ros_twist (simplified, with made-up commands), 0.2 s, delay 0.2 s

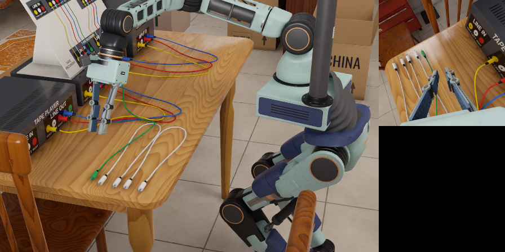R 390 559 845, 1 42 -91, 100 -3 0, 21. Base. Camera -494 1634 1571, 43 -77 -47, -88 -48 -1

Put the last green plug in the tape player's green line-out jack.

twist: {linear: {x: -0.093, y: 0.169, z: -0.052}, angular: {x: -0.01, y: -0.01, z: 0.39}}
gripper: {position: 0.021}
cmd_vel: {linear: {x: 0.000, y: 0.000}, angular: {z: 0.00}}
